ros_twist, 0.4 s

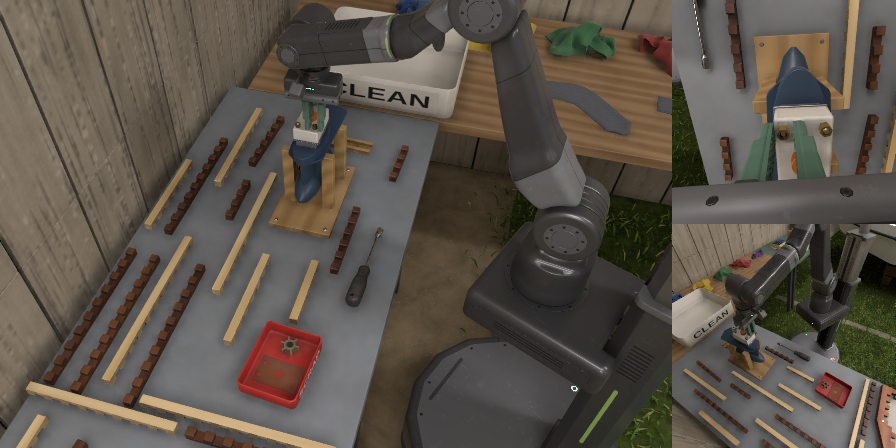R 603 83 263, 0 0 -100, 90 44 0, 16. Base. Camera -104 866 1115, 43 -52 -74, -77 -64 0

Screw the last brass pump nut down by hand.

twist: {linear: {x: 0.001, y: -0.001, z: 0.002}, angular: {x: 0.00, y: 0.00, z: 1.12}}
gripper: {position: 0.000}
cmd_vel: {linear: {x: 0.000, y: 0.000}, angular: {z: 0.000}}
